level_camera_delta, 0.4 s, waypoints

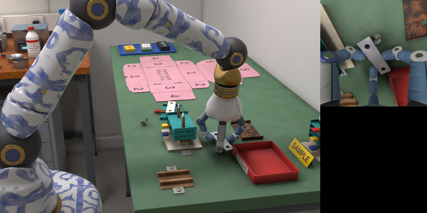R 143 506 953, -5 99 12, 77 12 -62, 33, tips 0 -26 133, 23 13 133, -19 10 133. Base. Camera 1362, -1 38 92, 100 2 0

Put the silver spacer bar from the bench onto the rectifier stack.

R500499500500500500480t500508496i489494494m510495493 B500500500
